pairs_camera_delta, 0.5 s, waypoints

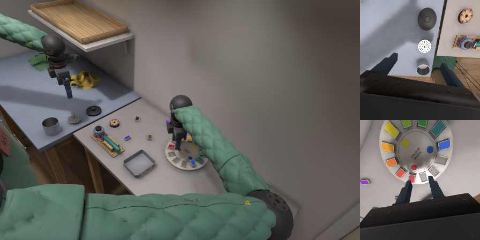R -18 101 1039, -10 74 67, 24 67 -70, 43. L -530 -143 1077, -11 74 67, 61 58 -54, 110. Camera 853, 10 -74 -67

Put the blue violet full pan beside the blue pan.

R: position x=-130 y=-39 z=+23 rotation rx=-3.7 ry=+25.4 rz=+23.1 | L: position x=+0 y=+0 z=+0
